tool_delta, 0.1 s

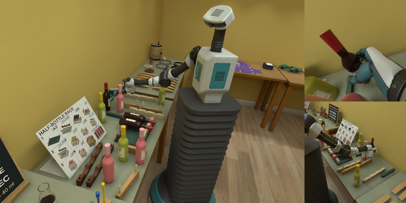R -315 793 1438, -52 43 -74, -82 0 57, 77, tips 15 1 125, 21 93 125, 4 93 126, -12 93 122, -27 91 109. Base. Camera 902, 4 48 87, 100 -7 0

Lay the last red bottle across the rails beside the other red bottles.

R500500500500500500495t500504500i500495500m500495500r500496500l499495501
